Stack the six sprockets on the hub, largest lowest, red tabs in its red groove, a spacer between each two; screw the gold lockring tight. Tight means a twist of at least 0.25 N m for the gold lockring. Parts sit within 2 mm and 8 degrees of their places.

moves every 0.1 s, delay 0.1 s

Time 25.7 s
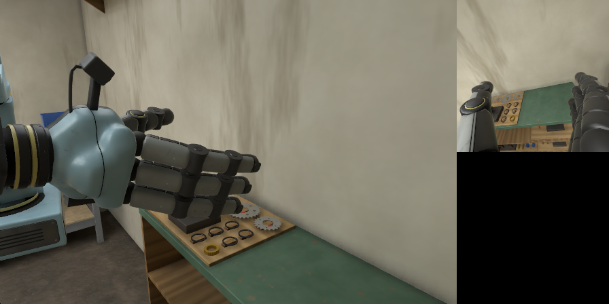C516 R488525353573515566560533427153t500408676i530590678m500590678r470590678e398433379

hold
Ri500503499r500503499
Ri500513494r500513494
Ri500520490r500520490
Ri500528483r500528483
Ri500522485r500522485
Ri500512491r500512491
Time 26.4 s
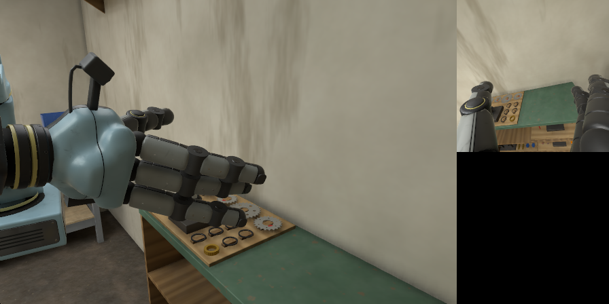C516 R488525353573515566560533427153t500407676i530615665m500590678r470615665e398433379

Ri500506495r500506495
hold
hold
R502507509497500499500t500504500m500497500
R505518524493499497500t500507500m500493500
R508524540483497494500t500510500m500490500
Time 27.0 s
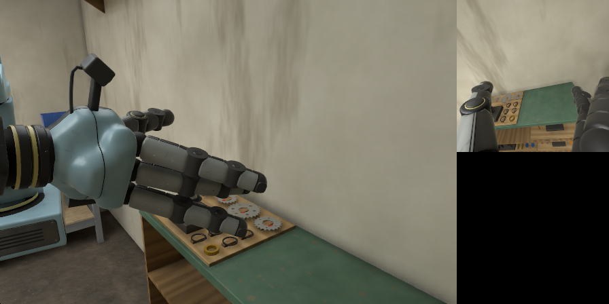C516 R488526355573515566560531426153t500408676i530623658m500589678r470623658e398432380

R510525552471494491500t500510500m500490500
R511522560463490488500t500510499m500490499
R511521562459487487500t500508499m500490499
R512521560456484487500t500507500m500490500
R512519559454481487500t500506500m500490500
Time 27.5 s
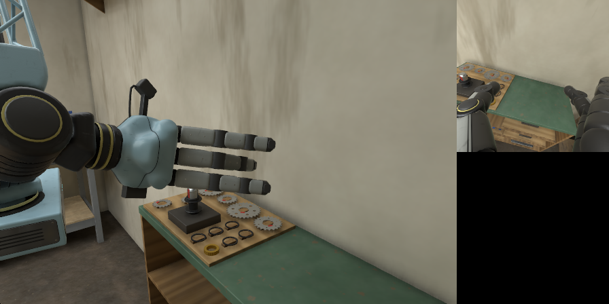C516 R493539383569535563571478434126t500423676i530623658m500573678r470623658e394427395

R511518559454477487500t500507500m500494500
R511518557455474489500t500507500m500495500
R511518555457471490500m500499500
R511517554459468491500t500502501i500500499m500489501r500500499
R511516550463468494500t500498500i500501499m500499500r500501499
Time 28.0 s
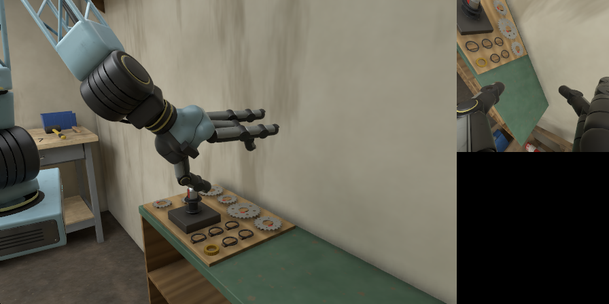C516 R498551414557566550571430511108t500432676i530623658m500563678r470623658e384424412

R510514544469471496500t500501500i500502498r500502498
R508513539473472497500t500502499m500502499
R507512535477474498500t500505499i500504496m500502500r500504496
R507511532481477499500i500504496r500504496
R507511529483478500500
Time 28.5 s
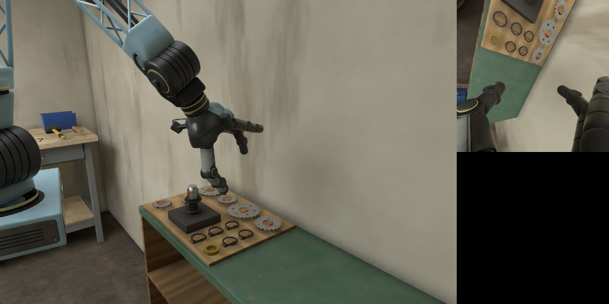C516 R502559438541585533537452579104t500434676i530622660m500561678r470622660e387424416

R506512529483477500500i500505496r500505496
R506513531483475501500
R507514534484474502500i500503497r500503497
R508515535484473503500
R509519541482468505500r500499500
